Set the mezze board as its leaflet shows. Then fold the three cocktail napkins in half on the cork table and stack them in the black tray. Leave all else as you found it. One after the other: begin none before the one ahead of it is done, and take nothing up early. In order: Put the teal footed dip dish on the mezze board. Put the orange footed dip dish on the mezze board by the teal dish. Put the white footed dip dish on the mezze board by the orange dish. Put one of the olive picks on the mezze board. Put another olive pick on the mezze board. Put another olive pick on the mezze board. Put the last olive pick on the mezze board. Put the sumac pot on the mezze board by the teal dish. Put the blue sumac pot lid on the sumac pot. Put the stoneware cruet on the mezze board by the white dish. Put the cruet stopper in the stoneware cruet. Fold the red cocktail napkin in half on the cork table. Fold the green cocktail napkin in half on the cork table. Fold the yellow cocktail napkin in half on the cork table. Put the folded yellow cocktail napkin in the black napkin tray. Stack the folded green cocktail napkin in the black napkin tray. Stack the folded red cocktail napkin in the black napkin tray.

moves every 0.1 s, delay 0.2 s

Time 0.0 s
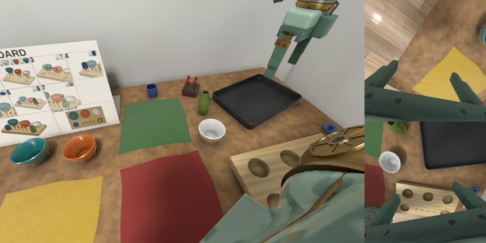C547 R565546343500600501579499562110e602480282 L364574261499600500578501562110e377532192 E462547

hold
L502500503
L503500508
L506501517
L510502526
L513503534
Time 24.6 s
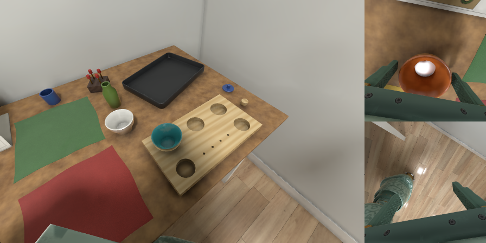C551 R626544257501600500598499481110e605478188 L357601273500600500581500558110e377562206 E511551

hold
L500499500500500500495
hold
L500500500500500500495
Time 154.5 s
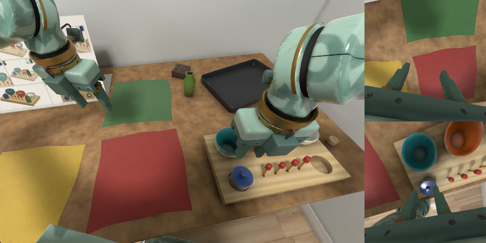C551 R536573292500600505600500507045e607527279 L443569322502600508598500480063e378533290 E511551

R485496545511496502500e483516512
R485496544511496502500e483517511
R485497544511496501500e482516511
R484497544511495501500e482517510
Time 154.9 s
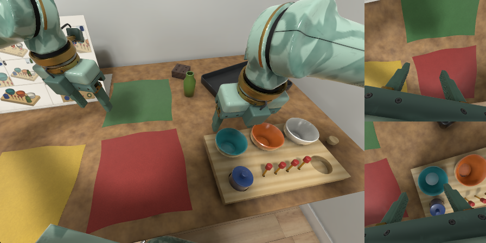C551 R530571310497598518599501513075e601531284 L443569322502600508598500480063e379533289 E511551

R484497545512495502500e481520509
R485498545512495502500e481521508
R485501544510496502500e479521508
R485502543508497502500e477519507
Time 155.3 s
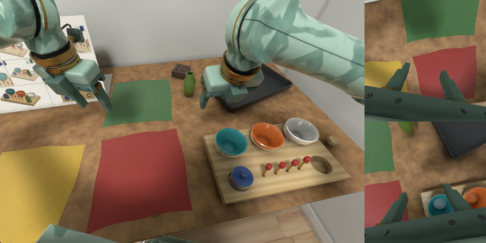C551 R524570329493594532598500520075e593538288 L443569322502600508598500480063e379533289 E511551

R485504543507497502500
R485505543507496501500
R485507543507496501500
R485508542507497502500
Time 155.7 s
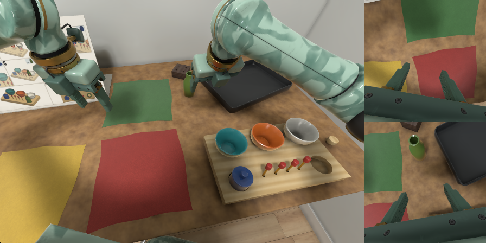C551 R518571347489590542597500525075e583546291 L443569322502600508598500480063e379533289 E511551

R487508538507497502500
R489506534506497501500
R491504525505498501500
R494502516
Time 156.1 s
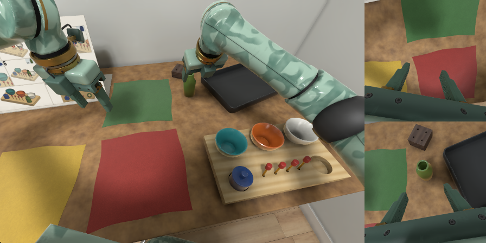C551 R512574365485586548596500529075e572550293 L443569322502600508598500480063e379533289 E511551

R498501508
hold
R500499500501500500500
hold
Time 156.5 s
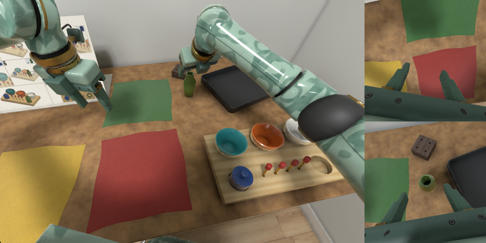C551 R509576372484584551595500531075e567549294 L443569322502600508598500480063e379533289 E511551

R500500499
R500503501
R500506502
R499512505
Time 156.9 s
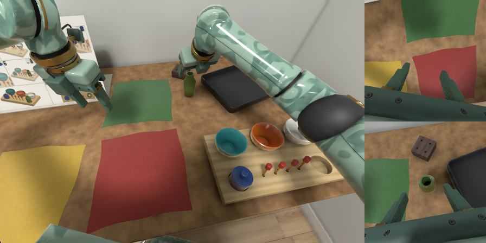C551 R509576373484584552595500531075e567550294 L443569322502600508598500480063e379533289 E511551

R499518507
R500522508
R499524509501499501500
R498524510
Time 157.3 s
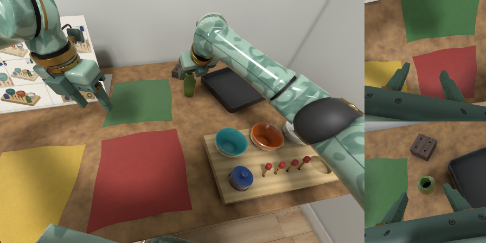C551 R509581375484584552595500531075e565552294 L443569322502600508598500480063e379533289 E511551

R498524512
R497521512
R497518511
R497512508
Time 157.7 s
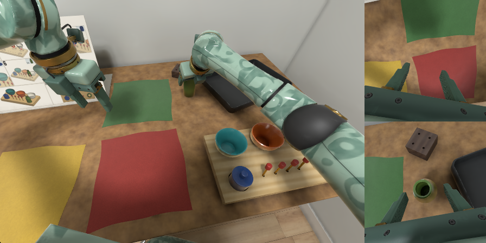C551 R509592379483584552595500532075e561555293 L443569322502600508598500480063e378533289 E511551

R498508505
hold
hold
hold
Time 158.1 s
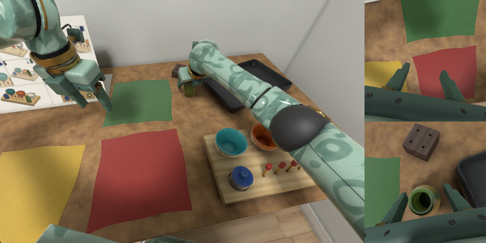C551 R507598383483584552595500531075e555555293 L443569322502600508598500480063e379533289 E511551

hold
R500499500500500500495
hold
R500499499500500500495
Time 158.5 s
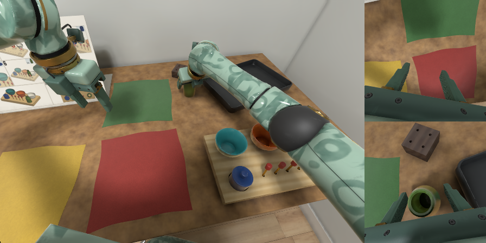C551 R507598383483584552595500531074e555555293 L443569322502600508598500480063e379533289 E511551

hold
R500500499500500500495
hold
R500499500500500500495
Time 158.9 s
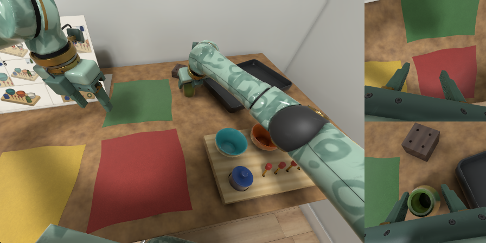C551 R507598383483584552595500531060e555555293 L443569322502600508598500480063e379533289 E511551

hold
R500499499500500500495
hold
R500500499500500500495
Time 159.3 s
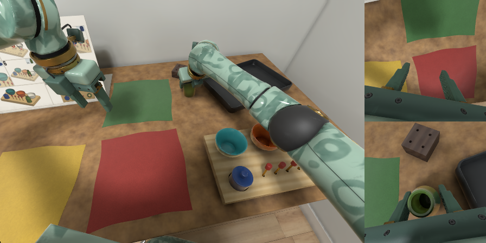C551 R507598383483584552595500531050e555555293 L443569322502600508598500480063e379533289 E511551

R500499500
R500499500501500500495
hold
R500499499500500500500
hold
